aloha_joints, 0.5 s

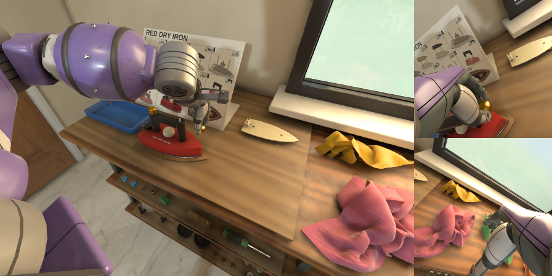R joints 99 60 -45 135 63 -100 61, 462 -202 218, 0 0 -100, 100 0 0, 96, tips 15 -12 123, 21 106 124, 4 106 125, -13 107 122. L joints 141 79 -112 131 54 -82 84, 463 326 133, -2 2 -100, -88 -47 1, 17, tips 14 -30 124, 23 -62 125, 6 -62 125, -10 -43 56. Torso joints 332. Base. Head 41 43. Camera 175 54 458, 55 48 -68, 65 -76 0
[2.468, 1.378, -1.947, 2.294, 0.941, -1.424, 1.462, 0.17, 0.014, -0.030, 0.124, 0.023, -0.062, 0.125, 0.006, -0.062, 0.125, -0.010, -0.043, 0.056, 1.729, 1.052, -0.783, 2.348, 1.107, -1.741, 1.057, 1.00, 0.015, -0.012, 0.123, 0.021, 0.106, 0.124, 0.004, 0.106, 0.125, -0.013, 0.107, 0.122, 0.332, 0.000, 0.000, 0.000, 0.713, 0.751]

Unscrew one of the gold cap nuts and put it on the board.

[2.327, 1.364, -2.003, 2.259, 0.814, -1.099, 1.226, 0.02, 0.014, -0.047, 0.119, 0.022, -0.055, 0.123, 0.006, -0.053, 0.121, -0.010, -0.043, 0.056, 1.729, 1.052, -0.783, 2.348, 1.108, -1.741, 1.057, 1.00, 0.015, -0.012, 0.123, 0.021, 0.106, 0.124, 0.004, 0.106, 0.125, -0.013, 0.107, 0.122, 0.332, 0.000, 0.000, 0.000, 0.712, 0.751]
